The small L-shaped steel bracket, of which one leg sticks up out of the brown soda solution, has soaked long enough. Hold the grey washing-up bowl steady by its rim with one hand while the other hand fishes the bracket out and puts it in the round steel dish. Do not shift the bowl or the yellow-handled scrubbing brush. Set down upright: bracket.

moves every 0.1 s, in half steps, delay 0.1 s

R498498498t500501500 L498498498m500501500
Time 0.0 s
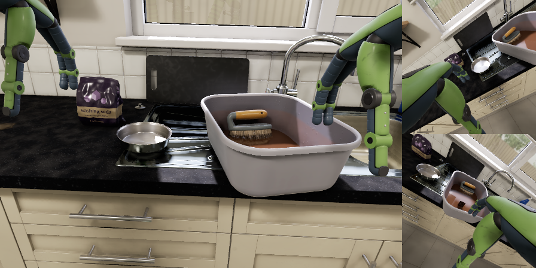C524 R549534320500600500504500600118t515472641i523610644m506610644e524454207 L446529340500600500496500400118t515527641i523390644m506390644e372452254

R500498500t500506502i500494500m500494500 L508500501t500495502i500506500m500506500
R503500506502498500500t500511502i500488500m500488500 L523502508502500498500t500489502i500512500m500512500
R508506515502496502500t500511504i500488500m500488500 L554506521506498495500t500489502i500512500m500512500
R513510527504494504500t500512501i500488500m500488500 L588512533507496491500t500491503i500512500m500512500
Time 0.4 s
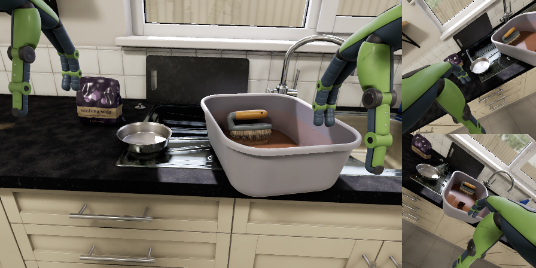C524 R550535321500600500503500600103t515482644i523600644m506600644e525455208 L450529341501600501497501400102t515518643i523400644m506400644e375452255

R518514536507494505500t500510500i500488500m500488500 L617516544509494489500t500491501i500512500m500512500
R520516542507494505500t500506498i500488500m500488500 L634520551511494487500t500491500i500512500m500512500
R521516544507492505500t500505499i500488500m500488500 L640520552513494487500t500495498i500512500m500512500
R521516546507492505500t500506501i500488500m500488500 L642520554513496487500t500498499i500512500m500512500
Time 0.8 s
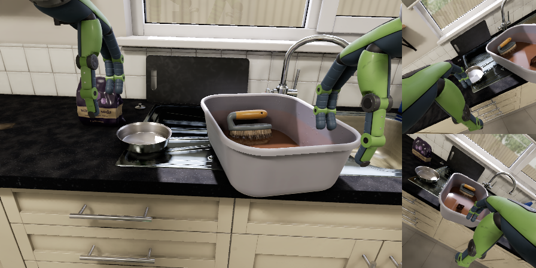C524 R553538329496600504499496600080t515490645i523585644m506586644e528455215 L472532350507600506500506400080t515510646i523415644m506415644e392456263

R521516544509492507500i500488500m500488500 L642520554513494487500t500499497i500505500m500506500
R521516544509492507500t500508499i500488500m500488500 L642520554513494487500t500493499i500505500m500505500
R521514544509492505500t500506500i500495500m500495500 L642520552513494487500t500491501i500503500m500503500
R521514544507492505500t500509501i500495500m500495500 L640522552512494485500t500489502
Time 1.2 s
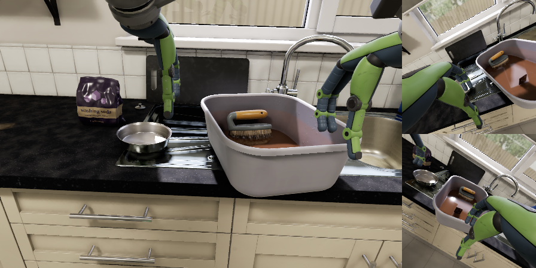C524 R556540336492599507495492600060t515497645i523572644m506572644e530455222 L494535359513598512504512401070t515507644i523422644m506422644e407463269

R521516544507492505500t500512502m500497500 L638530552512494485500t500488502
R521516544507492505500t500512501 L636538552512496485500t500497501i500504499m500502499
R521516544509492507500t500504501i500496499m500497499 L634552551513496487500t500488502i499510498m500505499
R523516544509492507500t500513501i499490497m500494498 L627566547513496487500t500499500i500501500m501500500
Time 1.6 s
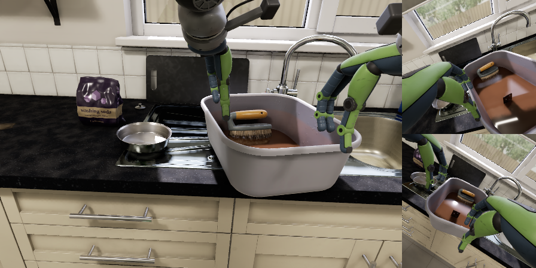C524 R560544345488599511490488599043t515511646i523568644m506569644e533457235 L521542369521596520508518402053t515496646i523428643m506426643e432482277

R520516542507492505500t499502500i500501500m501500500 L613580541513494487500t500491501i500502500m500502500
R518514538507492505500t500508501i500498500m500499500 L592588533511494487500t500503499i501494501m500497501
R513510531t500497499i501506501m500503501 L565578524509496489500
R510504521504496502500i500503501 L540560516507498491500
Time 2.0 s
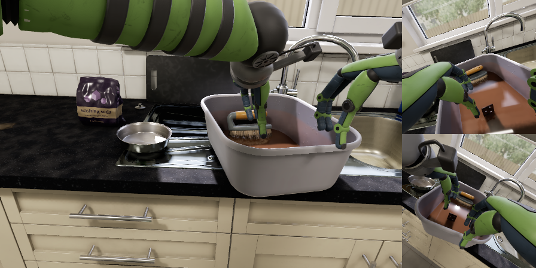C524 R564547352484598514486484598034t515517647i523565643m506567643e535460244 L538556376526593526513523404052t515492646i523426644m506425644e447504281

R503502512 L519536508
L506516501
hold
hold
